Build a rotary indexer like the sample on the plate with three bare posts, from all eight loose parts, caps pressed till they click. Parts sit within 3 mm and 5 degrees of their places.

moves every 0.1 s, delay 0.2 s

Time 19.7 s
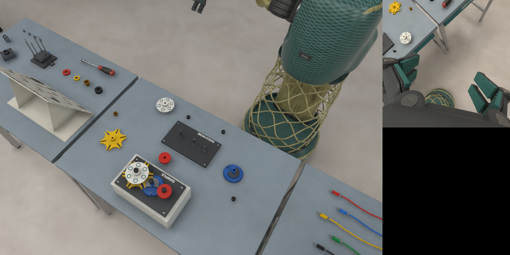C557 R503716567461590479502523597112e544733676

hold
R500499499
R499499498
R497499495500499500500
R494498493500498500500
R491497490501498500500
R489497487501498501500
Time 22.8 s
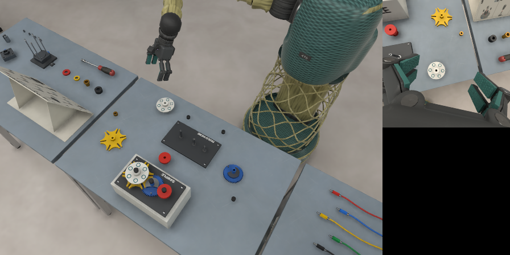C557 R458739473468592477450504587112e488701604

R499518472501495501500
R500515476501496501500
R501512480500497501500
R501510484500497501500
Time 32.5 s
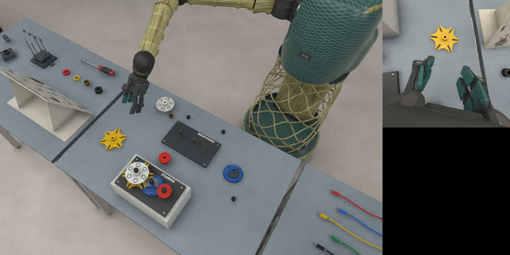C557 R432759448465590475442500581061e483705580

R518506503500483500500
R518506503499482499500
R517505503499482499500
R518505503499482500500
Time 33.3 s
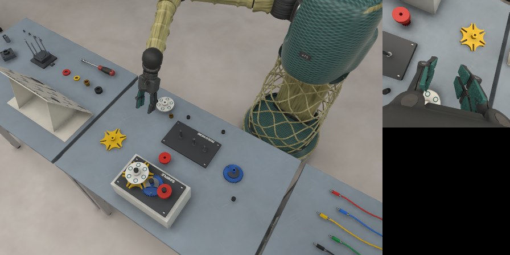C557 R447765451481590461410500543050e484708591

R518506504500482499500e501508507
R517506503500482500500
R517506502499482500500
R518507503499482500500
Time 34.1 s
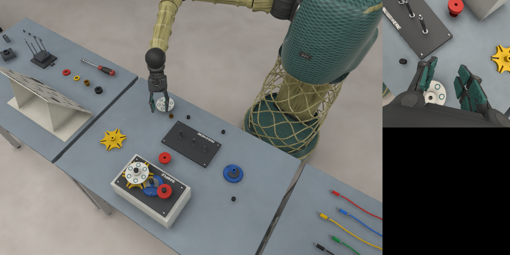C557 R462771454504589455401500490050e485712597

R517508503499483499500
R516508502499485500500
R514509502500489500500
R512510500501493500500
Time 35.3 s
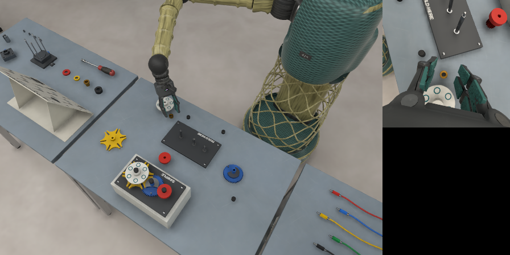C557 R473780455518589459409500459050e485715596

R502512497
R501509497
hold
R501501500
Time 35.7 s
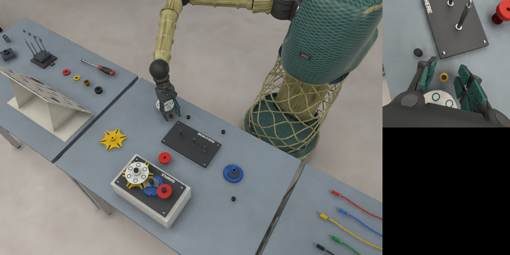C557 R473786453518589459409500460050e485718595

R501500500499500500460
R501500500499500500460
R501499500500500500460
R501499499500500500476
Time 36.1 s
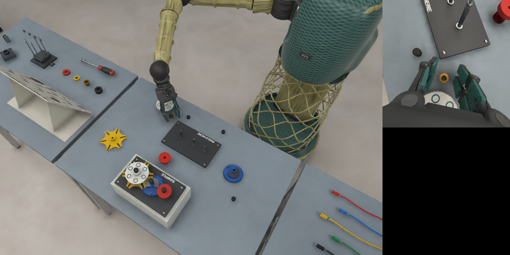C557 R473786453518589458409500460024e485718595

hold
hold
R500499500
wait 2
R501490499
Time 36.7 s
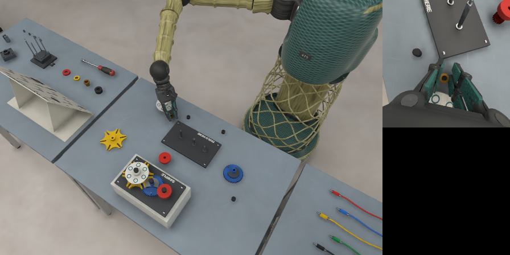C557 R473786453518589458409500460021e485718595

R502481497500502500500
R504475492501508500500
R506475485501513500500
R508476481500516500500
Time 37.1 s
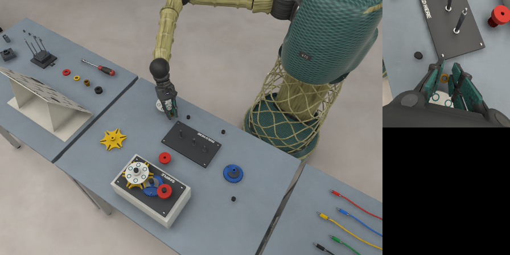C557 R474779452516589457406500465021e485715595

R509478479500518500500
R509480478500518501500
R510481476500518501500e497494481
R510482476500518500500
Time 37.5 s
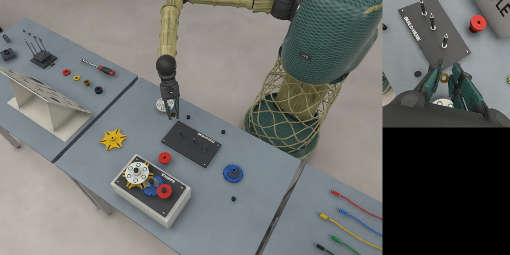C557 R477770443505589455401500489021e484711589

R509484476500518500500
R510485474500518500500
R511487474500518501500
R510492476500516501500
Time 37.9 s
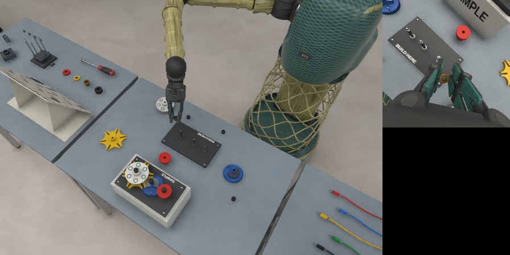C557 R481763432493589455401501516021e482707578

R509498480500513500500
R506505486500508500500
R503510492500504500500
R501508497500502500500e500505495
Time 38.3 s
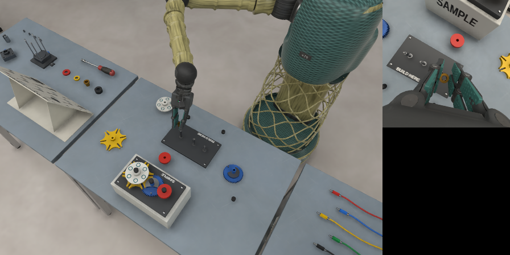C557 R484762423484589458406500535021e482705568

Re500504498
hold
hold
R501506499
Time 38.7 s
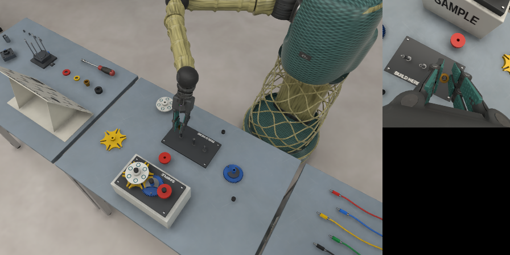C557 R484764422484589458407500537021e482706567

R501511499
R500513499
R500512500
R501514500
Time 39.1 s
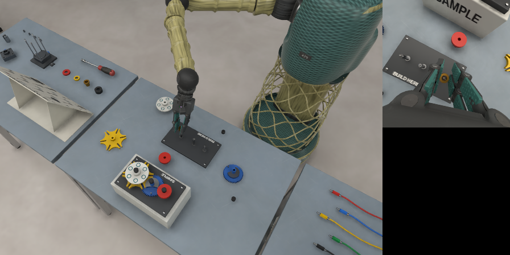C557 R485768422484589458407500537021e482708566

R501518500
R500523499
R500524499
R500521499
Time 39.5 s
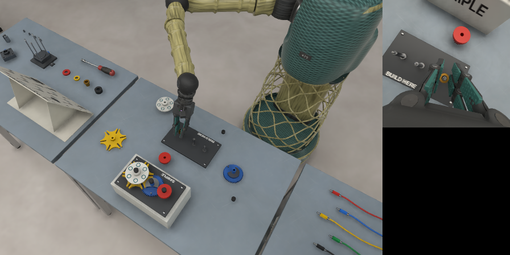C557 R485774422484589458407500537021e482709566

R500516499
R500508499
hold
hold
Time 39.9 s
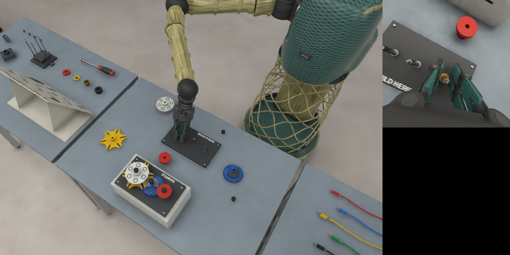C557 R485782422484589458407500536021e482713565

R501501499500500500514
hold
hold
Re500504502
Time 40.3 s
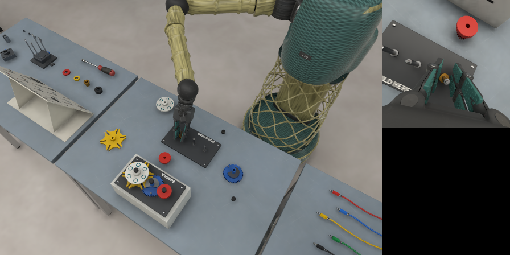C557 R485783422484589458407500536035e482713565

hold
R500500500
hold
hold
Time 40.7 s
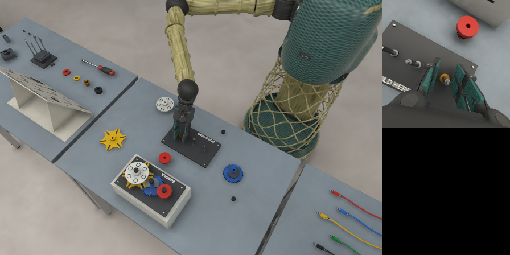C557 R485783422484589458407500536035e482714565

R501490500
R501480500
R501471500
R502467499500501500511
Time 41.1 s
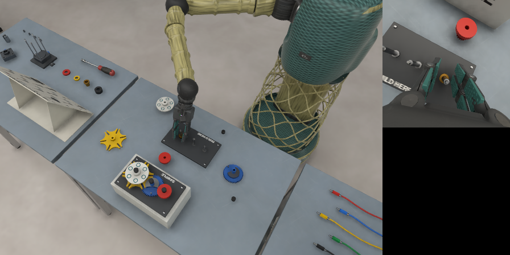C557 R485779422484589458407500537035e482712566

R506467495500503500500e500490496
R513471491500507500500
R520480486500512501500
R525489483501516501500
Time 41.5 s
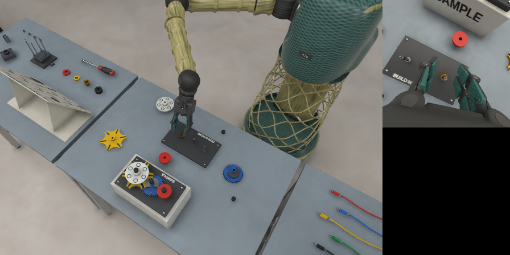C557 R487765420482589458409501541046e482707563

R527493480501518501500
R527496480500518500500
R528498481500518500500
R527500481500518501500e509499458
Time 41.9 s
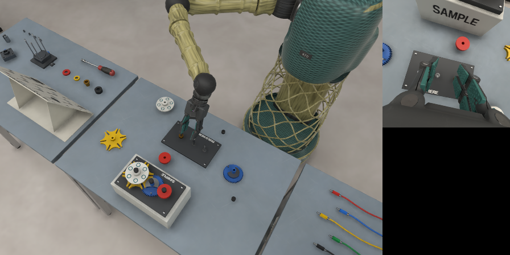C557 R497762413472589464420500560046e483704553

R528502480500518501500
R528503480500518500500
R528501480500518500500
R528504481500518501500
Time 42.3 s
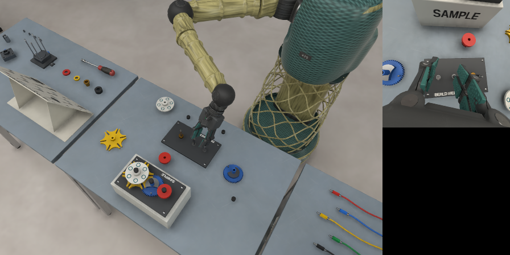C557 R510762403463589474442500582046e487702531

R528505481500518501500
R527505481500518500500e519504457
R527505481500518500500e520508458
R527505481500518500500
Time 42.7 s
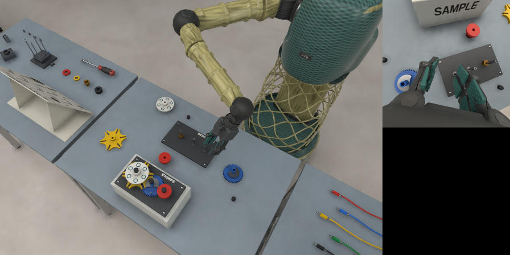C557 R522764395457589485467500594046e495702512

R528506481500518501500
R528507481500518501500
R528508480500516500500e526501463
R526509480500514500500e527493465
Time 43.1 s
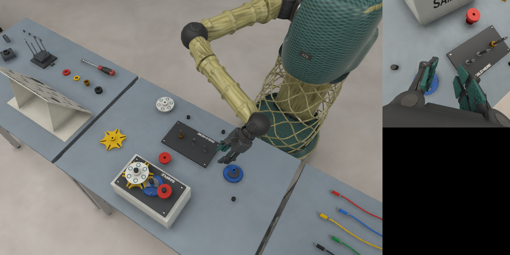C557 R532766388454589496491500600046e502705499

R521509485500509500500e522492473
R514508490500504500500e514499483
R506505495
hold
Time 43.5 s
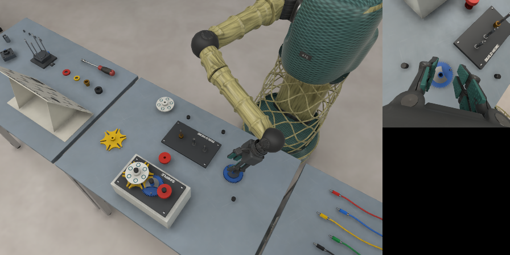C557 R543771380454589505509499600046e513704483

R501500500
hold
R500500500
R500500500500501500500
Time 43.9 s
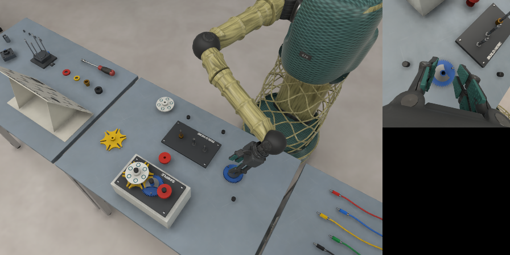C557 R543771379454589504509500600046e514704482

R499504500
R498511499
R497515498
R497516499
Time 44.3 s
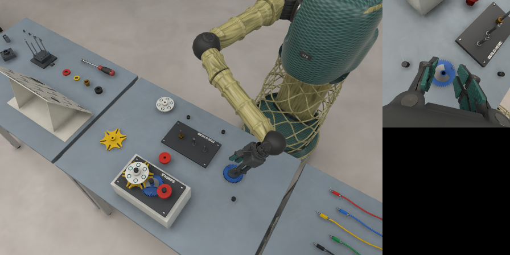C557 R543773379454589505510500600046e514705482

R497513500
R498510500
R499507500
hold
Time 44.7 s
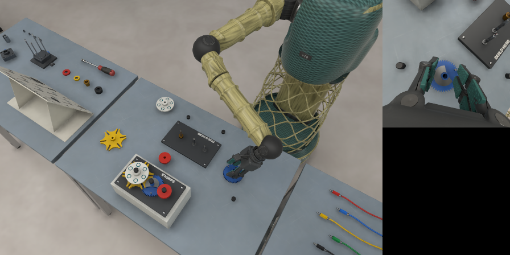C557 R541779379454589505510500600046e514708482

hold
R500500500500500500460
R500500500500500500460
R500500500500500500460
